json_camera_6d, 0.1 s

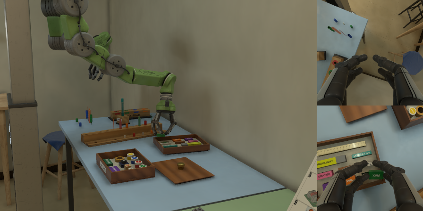R 28 124 1755, -5 98 -17, -99 -7 -8, 10, tips 18 -13 146, 18 13 147, -18 41 147, -18 -10 147. L -406 -176 2341, -28 96 5, -66 -23 71, 11, tips 18 13 147, 18 -14 147, -18 -26 147, -18 28 147. Base. Camera 572, 1 -98 -21
{"right": {"position": [0.028, 0.124, 1.755], "rotation": [0.090, -0.169, -0.982, -0.994, -0.069, -0.079], "gripper": 0.010, "thumb": [0.018, -0.013, 0.146], "index": [0.018, 0.013, 0.147], "middle": [-0.018, 0.041, 0.147], "ring": [-0.018, -0.010, 0.147]}, "left": {"position": [-0.406, -0.176, 2.341], "rotation": [-0.696, -0.165, -0.699, -0.663, -0.226, 0.714], "gripper": 0.011, "thumb": [0.018, 0.013, 0.147], "index": [0.018, -0.014, 0.147], "middle": [-0.018, -0.026, 0.147], "ring": [-0.018, 0.028, 0.147]}, "base": [0.000, 0.000, 0.000]}

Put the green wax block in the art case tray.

{"right": {"position": [0.044, 0.121, 1.767], "rotation": [0.245, -0.187, -0.951, -0.969, -0.037, -0.242], "gripper": 0.010, "thumb": [0.018, -0.013, 0.146], "index": [0.018, 0.013, 0.147], "middle": [-0.018, 0.026, 0.146], "ring": [-0.018, 0.005, 0.141]}, "left": {"position": [-0.406, -0.176, 2.340], "rotation": [-0.696, -0.165, -0.699, -0.663, -0.226, 0.714], "gripper": 0.011, "thumb": [0.018, 0.012, 0.147], "index": [0.018, -0.014, 0.147], "middle": [-0.018, -0.026, 0.147], "ring": [-0.018, 0.027, 0.148]}, "base": [0.000, 0.000, 0.000]}
